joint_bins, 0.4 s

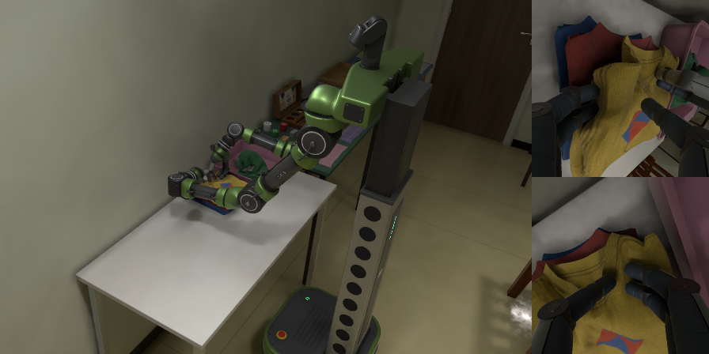R joints -12 25 76 36 -74 120, 646 -34 72, 6 6 -100, -36 -93 -8, 9, tips 0 -13 145, 12 13 147, -12 12 146. L joints 6 28 56 81 -93 85, 629 76 84, 1 -67 -75, 4 -74 67, 44, tips 0 31 145, 12 -30 146, -12 -30 147. Torso joints 629. Base. Camera -415 1513 1328, 39 -74 -55, -86 -51 8

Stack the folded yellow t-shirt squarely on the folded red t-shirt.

127 128 128 128 128 129 17 128 128 128 128 128 128 128 128 128 122 127 130 129 133 130 90 128 128 128 128 128 128 128 128 128 128 128 128 128
